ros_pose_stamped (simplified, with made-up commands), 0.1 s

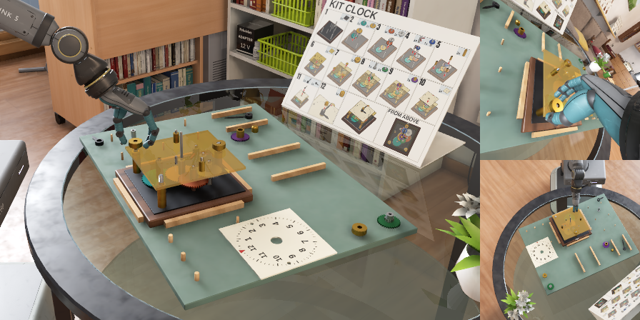R 450 -29 101, 0 0 -100, 98 -20 0, 33, tips 13 17 105, 20 63 106, 6 63 105. Base. Camera 574 -1083 649, 7 87 -49, 100 -6 3
pose: {position: {x: 0.4503, y: -0.0289, z: 0.1009}, orientation: {x: 0.773, y: 0.634, z: -0.002, w: 0.000}}
gripper: {position: 0.0334}
thumb: {thumb_x: 0.0129, thumb_y: 0.0167, thumb_z: 0.1049}
index: {index_x: 0.0202, index_y: 0.0625, index_z: 0.1056}
middle: {middle_x: 0.0058, middle_y: 0.0627, middle_z: 0.1054}
base: {forward: 0.0000, left: 0.0000, turn_left: 0.000}

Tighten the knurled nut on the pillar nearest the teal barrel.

pose: {position: {x: 0.4515, y: -0.0310, z: 0.1018}, orientation: {x: 0.618, y: 0.786, z: 0.000, w: 0.004}}
gripper: {position: 0.0330}
thumb: {thumb_x: 0.0128, thumb_y: 0.0169, thumb_z: 0.1049}
index: {index_x: 0.0202, index_y: 0.0623, index_z: 0.1056}
